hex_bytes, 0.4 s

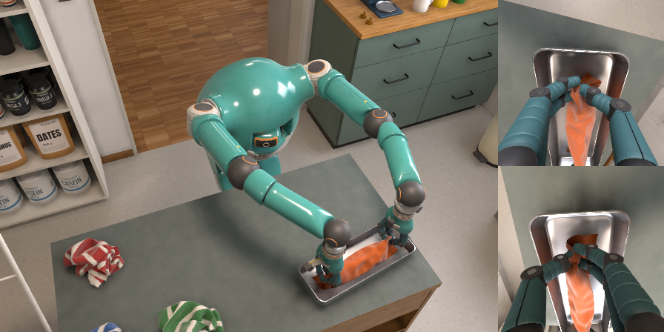R 216 1188 604, 0 100 1, -49 -1 87, 0, tips 0 -14 143, 12 -3 145, -12 -3 144. L 432 1186 723, 1 100 0, 49 0 -87, 0, tips 0 4 144, 12 -8 147, -12 -13 146. Base. Camera 2101, -1 76 66, 100 1 0

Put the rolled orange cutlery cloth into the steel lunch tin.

8007FE84E800800800FFF8008008008008008008008008007F67F9850800800800FFF800800800800800800800800800800800800
